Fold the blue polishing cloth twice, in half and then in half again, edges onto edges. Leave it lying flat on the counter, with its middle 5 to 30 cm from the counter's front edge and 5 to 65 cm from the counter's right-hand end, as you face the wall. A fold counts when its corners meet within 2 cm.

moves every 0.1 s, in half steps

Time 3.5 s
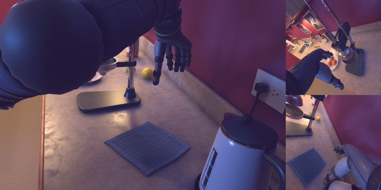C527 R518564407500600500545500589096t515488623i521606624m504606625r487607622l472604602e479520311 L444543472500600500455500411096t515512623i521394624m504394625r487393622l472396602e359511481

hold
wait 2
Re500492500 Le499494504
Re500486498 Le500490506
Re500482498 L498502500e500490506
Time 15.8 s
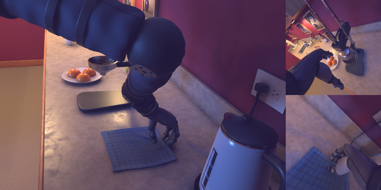C527 R522628421500600500595500532019t515528625i521561626m504563625r488564622l472566609e506530349 L444543472500600500455500411096t515512623i521394624m504394625r487393622l472396602e363483490

R500508500t500506499i500493499m500495500r500495500l500495500
Rt500507500i500493500m500495500r500494500l500495500
R502506499t501500500i500495500m500495500r500494500l500495500
Ri500494500m500495500r500494500l500495500
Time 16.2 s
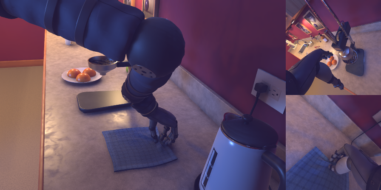C527 R522628421500600500595500532010t514531625i521555626m504557626r488557622l472559609e506531349 L444543472500600500455500411096t515512623i521394624m504394625r487393622l472396602e363483490

Ri500492499m500495500r500494500l500495500
Rm500494500r500494500l500495500
Ri500494498m500494500r500494500l501495500
Rm500494500r500495499l501494500
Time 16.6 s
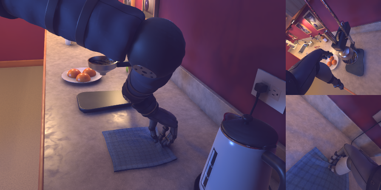C527 R522628421500600500595500532005t515530624i521548625m504551626r488550622l472553609e506531349 L444543472500600500455500411096t515512623i521394624m504394625r487393622l472396602e363483490

Rt501506499i499499500m500498499l501495500
R498508500t502520494i499492497m500495497
Rt504533487i498485493m501492495r500499500
Rt505537483i498481490m501490494
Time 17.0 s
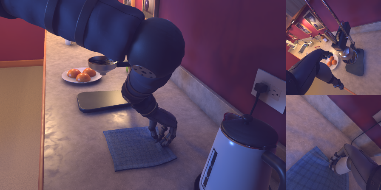C527 R522628421500600500595500532000t515534624i521548625m504549625r488547621l473549609e506531349 L444543472500600500455500411096t515512623i521394624m504394625r487393622l472396602e363483490

hold
R502506499i498480490
Rt505535483m501490495
Ri498479489
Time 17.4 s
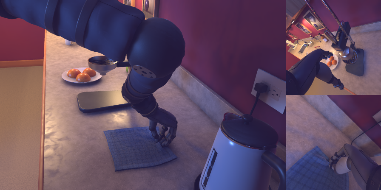C527 R522628421500600500595500532000t515535624i521549625m506549625r488547621l473549609e506531349 L444543472500600500455500411096t515512623i521394624m504394625r487393622l472396602e363483490

Rm500489495
hold
hold
R490480498500504500500
R477460492500506500500
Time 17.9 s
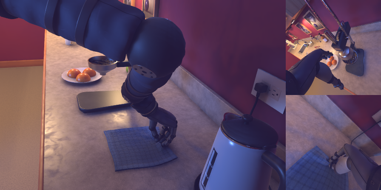C527 R521626421500600500595500531000t515535624i521549625m508550626r488547621l473549609e507530349 L444543472500600500455500411096t515512623i521394624m504394625r487393622l472396602e363483490

R462454488501504496500
R449456483502502490500
R439466481503500486500
R434478477506498483500
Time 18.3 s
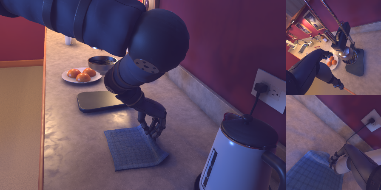C527 R511617418506600502596494529000t515536624i521549625m508550626r488547621l473549609e506527345 L444543472500600500455500411096t515512623i521394624m504394625r487393622l472396602e363483490

R432492477507496479500
R431506479505496479500
R435524480505496479500i497478489
R439536481507498479500
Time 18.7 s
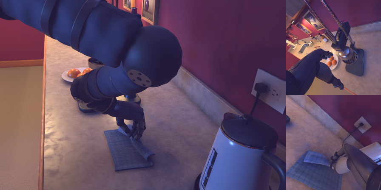C527 R498618413522597507592477531000t515536624i521549625m508550626r488547621l473549609e504535346 L444543472500600500455500411096t515512623i521394624m504394625r487393622l472396602e363483490

R449540483507498481500
R460536488506498485500t504535483m497488493e481550520
R477522492
R494508499500500498500m498488493
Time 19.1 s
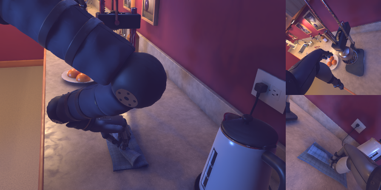C527 R489624410532594512589466531000t513544621i521546624m503546625r488547621l473549609e500545350 L444543472500600500455500411096t515512623i521394624m504394625r487393622l472396602e363483490

hold
R500500500i497482490
Rt506526486m500489494
hold
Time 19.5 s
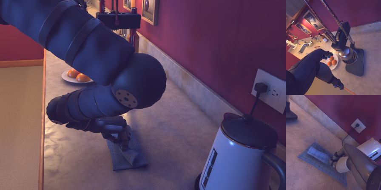C527 R489625410532594511589466531000t513545621i522547624m506547625r488547621l473549609e500545350 L444543472500600500455500411096t515512623i521394624m504394625r487393622l472396602e363483490

hold
hold
hold
Rt505519491i498488494m500494496r499504501l498503501
R498500500t503499499i500506500m499511501r499514502l498511501
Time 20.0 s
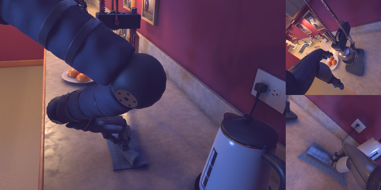C527 R489625410532594511589466531000t513546621i521547625m503548625r487549622l472551610e500545350 L444543472500600500455500411096t515512623i521394624m504394625r487393622l472396602e363483490

R490498498t502480503i500523502m499520500r499523501l499523500
R464492489497500505500t502473504i501522502m500521501r500523500
R439484479495498511500t502476503i500516500m501517499r501515499l501512499
R434474475494490515500i499510499m501510500r501507499l501508499
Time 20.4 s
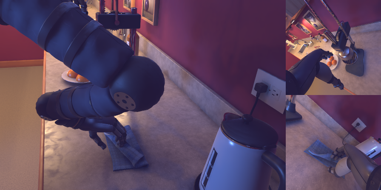C527 R482623408528596510590470532030t515523624i522569626m503569626r487572622l472571610e499546349 L444543472500600500455500411096t515512623i521394624m504394625r487393622l472396602e363483490

R447468481494480515500t500496500i499505499
R475476500493472511500
R501488519495468505500
R515492531495464503500
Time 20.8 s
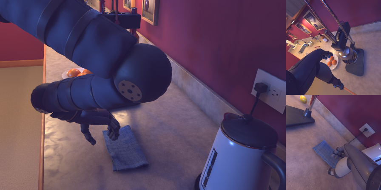C527 R476618408518598510582479553040t515519624i521573625m504574626r487574622l472576609e502540346 L444543472500600500455500411096t515512623i521394624m504394625r487393622l472396602e363483490

R517494531495464503500
R517492531495464503500
R516492529495464503500
R516492529495464503500
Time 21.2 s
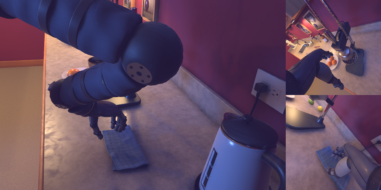C527 R479617414514599510568483572040t515519624i521573625m504574626r487574622l472576609e505531343 L444543472500600500455500411096t515512623i521394624m504394625r487393622l472396602e363483490

R515494531495464503500
R517494531493464502500
R518492529493464502500
R515492531495464503500
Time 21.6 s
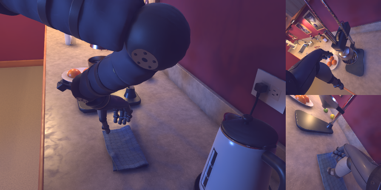C527 R483615421509599508543489590040t515519624i521573625m504574626r487574622l472576609e506524341 L444543472500600500455500411096t515512623i521394624m504394625r487393622l472396602e363483490

R515492531495464503500
R514494528495464503500
R514496526495464503500
R511502521495464503500
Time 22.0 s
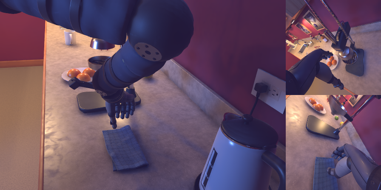C527 R486614427505600506517493598040t515519624i521573625m504574626r487574622l472576609e507521341 L444543472500600500455500411096t515512623i521394624m504394625r487393622l472396602e363483490

R509508515495464503500
R504514507495464503500
R501516504495462503500
R500520502493464502500e511490530
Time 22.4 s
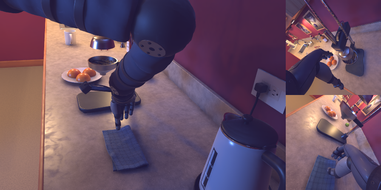C527 R486617429502600503493497600040t515519624i521573625m504574626r487574622l472576609e508520344 L444543472500600500455500411096t515512623i521394624m504394625r487393622l472396602e363483490

R500520502495466503500
R500516502495472503500
R502510500498480501500
R500504500498490500500
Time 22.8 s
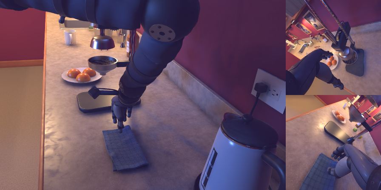C527 R487621429500600500472500596040t515519624i521573625m504574626r487574622l472576609e510516352 L444543472500600500455500411096t515512623i521394624m504394625r487393622l472396602e363483490

R500502498
R499500498
hold
hold
hold
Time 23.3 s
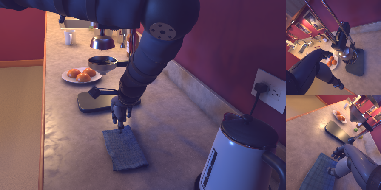C527 R486621429500600500471500596040t515519624i521573625m504574626r487574622l472576609e510516353 L444543472500600500455500411096t515512623i521394624m504394625r487393622l472396602e363483490

R498512500500498500500
R499524498
R500528500
R500526500502500500500
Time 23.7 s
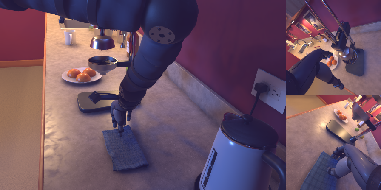C527 R486625429500600500471500596040t515519624i521573625m504574626r487574622l472576609e510518355 L444543472500600500455500411096t515512623i521394624m504394625r487393622l472396602e363483490

R500516500
hold
hold
Rt500505500i500496500m500495500r500495500l500495500
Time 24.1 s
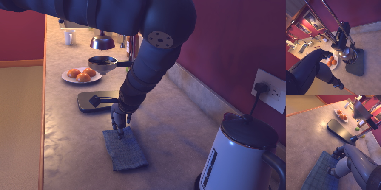C527 R486627429500600500471500596039t515519624i521573625m504574626r487574622l472576609e510520355 L444543472500600500455500411096t515512623i521394624m504394625r487393622l472396602e363483490

R500504500t500506500i500495500m500494500l500494500
Ri500495500r500495500
R500504500t500505500i500495500m500494500r500495500l500495500
Rt500505500i500495500m500494500r500495500l500495500
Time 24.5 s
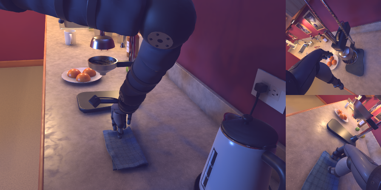C527 R486627429500600500471500596030t515523624i521568625m504568626r487568622l472570609e510520355 L444543472500600500455500411096t515512623i521394624m504394625r487393622l472396602e363483490

R500506500t500505500i500495500m500494500r500495500l501495500
Rt501506500i500495500m500494500r500494500l501495500
Rt501506500i500495500m500494500r500494500l500495500
Rt501506500i500495500m500494500r500494500l500495500
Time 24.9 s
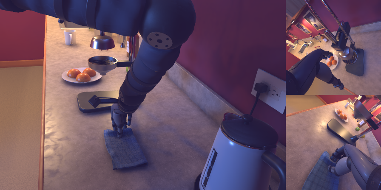C527 R486627429500600500471500596021t514526625i521563625m504561626r487563622l473564609e510520355 L444543472500600500455500411096t515512623i521394624m504394625r487393622l472396602e363483490

Rt501507500i500495500m500494500r500494500l500495500
Rt501502500i500494500m500494500r500494500l500495500
Ri500494500m500494499r500494500l500495500
R500506500i500494500m500493499r500494500l500495500
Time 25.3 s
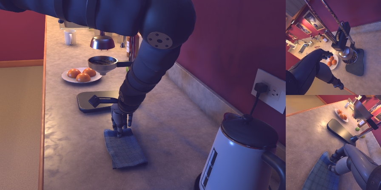C527 R486627429500600500471500596012t514528625i521556626m504554626r487554622l472557609e510520355 L444543472500600500455500411096t515512623i521394624m504394625r487393622l472396602e363483490

Ri500493499m500493499r500494500l500495500
Ri500493499r500494500l500495500
Rt501507499i500497499m500499499l500495500
Rt502521495i499492497m501496498
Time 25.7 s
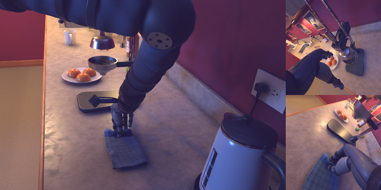C527 R486627429500600500471500596008t514527625i521551626m504549626r487548622l472551609e510520355 L444543472500600500455500411096t515512623i521394624m504394625r487393622l472396602e363483490

Rt504534487i499485493m501492495
Rt505541481i498480490m501489494
hold
Rm502488494
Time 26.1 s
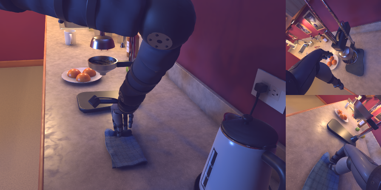C527 R486627429500600500471500596003t514532624i520551625m502550625r487547622l472549609e510520355 L444543472500600500455500411096t515512623i521394624m504394625r487393622l472396602e363483490

Rt505538482i499479490
Rt505539482i498478490
R500496498m503488494
R502480490i498478489
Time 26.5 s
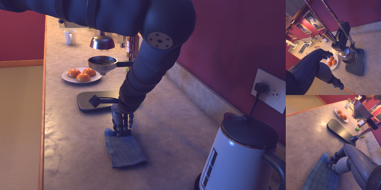C527 R486627429500600500471500596002t515532625i521550625m503549626r487547622l472549609e510520355 L444543472500600500455500411096t515512623i521394624m504394625r487393622l472396602e363483490

R507464481502502500500t505540481i498478489
R509462473506504501500m499487493
R508468467508504502500
R508472467510502502500
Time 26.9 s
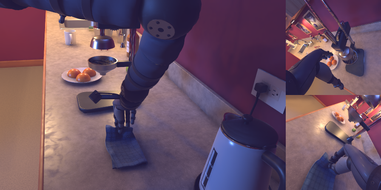C527 R488619424499600504473496596003t516533625i521551626m504550627r487547622l472549609e509514347 L444543472500600500455500411096t515512623i521394624m504394625r487393622l472396602e363483490

R509480473512502503500
R508488477511502505500
R504494476509500504500e488500466 Le500500500
R506496477510500502500
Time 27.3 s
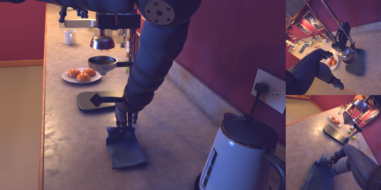C527 R490616419497599512474487596002t516533625i521551626m503550627r487547622l472549609e508509342 L444543472500600500455500411096t515512623i521394624m504394625r487393622l472396602e363483490

R505494472510502502500
R506490468515502506500
R511500455523502508500
R515510448529504507500
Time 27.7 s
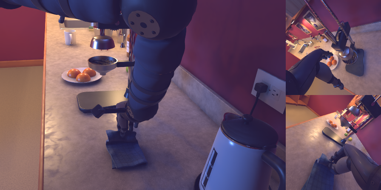C527 R491615412493597524476475594002t516534625i521551626m503550627r487547622l472549609e504511332 L444543472500600500455500411096t515512623i521394624m504394625r487393622l472396602e363483490

R517518447532504506500
R518524453530504505500i497476488
R514526460527504507500e513526540
R509520471519502505500
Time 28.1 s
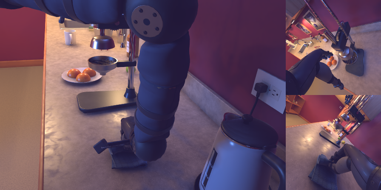C527 R495620402489589545480454587002t516535624i522552626m503551627r487547622l472549609e506514337 L444543472500600500455500411096t515512623i521394624m504394625r487393622l472396602e363483490

R501510486510500502500
hold
R498500500
hold
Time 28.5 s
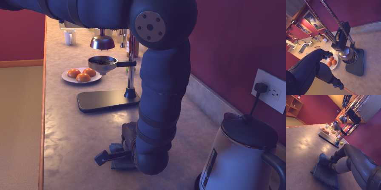C527 R495621400489587549481450584002t516535624i522552626m503551627r487547622l472549609e507516339 L444543472500600500455500411096t515512623i521394624m504394625r487393622l472396602e363483490

hold
hold
hold
R498498500500500498500t503531486i498481492m502491494r500504500l499503501
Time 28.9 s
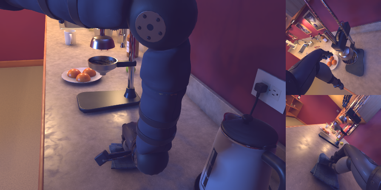C527 R495621400488587548481450585002t516535624i522552626m503551627r487547622l472549609e507516339 L444543472500600500455500411096t515512623i521394624m504394625r487393622l472396602e363483490

R499498498t501510495i499500498m501506497r499517502l498513502
R502498490t500490500i500516500m501519499r500524500l498523501
R507492463494500499500t500483500i501521499m501521498r500523500l501522499
R512484437488498497500t500480501i501520499m501518499r501514499
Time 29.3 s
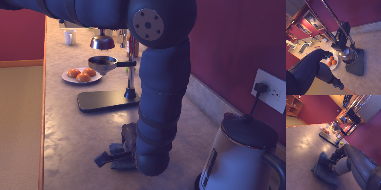C527 R496620397490588547480452585022t515529624i521565626m504566626r487568623l470569611e505514336 L444543472500600500455500411096t515512623i521394624m504394625r487393622l472396602e363483490

R514474434486490497500t500488500i500512499r501507499l502508499e472460437
R514466444484486496500t500497500i500503499m500503500r500502499e475454451 Le500500500
R512470470481496495500i500499500e478454466
R510474494476510496500
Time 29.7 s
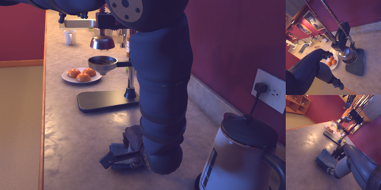C527 R499614385490593536474463589042t515518624i521575625m504575625r487575622l472577610e500505325 L444543472500600500455500411096t515512623i521394624m504394625r487393622l472396602e363483490

R518478517476516496500m500499500
R523484524476516496500
R526490521479512495500
R525496516483508496500
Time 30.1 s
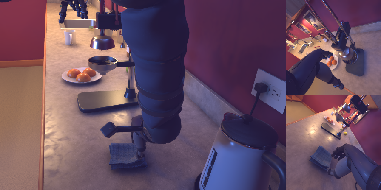C527 R503611388497598520483480597041t515519624i521574625m504574625r487575622l472577610e498500321 L444543472500600500455500411096t515512623i521394624m504394625r487393622l472396602e363483490

R516498510
hold
hold
hold
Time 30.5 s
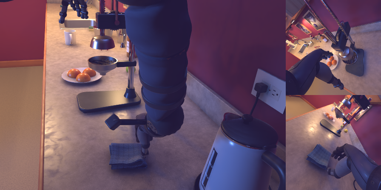C527 R506611390498599516485484598041t515519624i521574625m504574625r487575622l472577610e498499322 L444543472500600500455500411096t515512623i521394624m504394625r487393622l472396602e363483490

R492504523490502500500
R489508543480504497500
R489514545482504498500
R493520535486502499500
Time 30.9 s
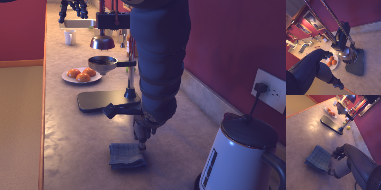C527 R504613396499600506487494599041t515519624i521574625m504574625r487575621l472577610e501501326 L444543472500600500455500411096t515512623i521394624m504394625r487393622l472396602e363483490

R495522530488502499500
R496530517492502498500
R498542508
R499540504
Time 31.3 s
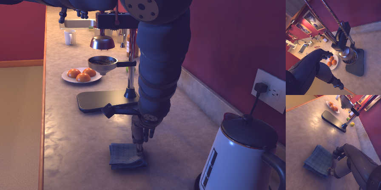C527 R503620400500600500488500599041t515519624i521574625m504574625r487575621l472577610e504507331 L444543472500600500455500411096t515512623i521394624m504394625r487393622l472396602e363483490

R500532502
R500520500
hold
hold
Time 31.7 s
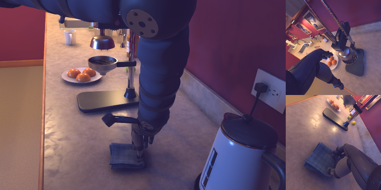C527 R503625400500600500488500599041t515519624i521574625m504574625r487575621l472577610e504511332 L444543472500600500455500411096t515512623i521394624m504394625r487393622l472396602e363483490

hold
R500472500
R501442496
R502424484504500501500e483436469
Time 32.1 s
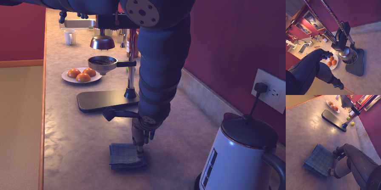C527 R504618399500600500488500599041t515519624i521574625m504574625r487575621l472577610e504505331 L444543472500600500455500411096t515512623i521394624m504394625r487393622l472396602e363483490

R500416473508500502500e471434458
R502414459512502501500e457434442
R504420443514500501500
R505432448516500504500
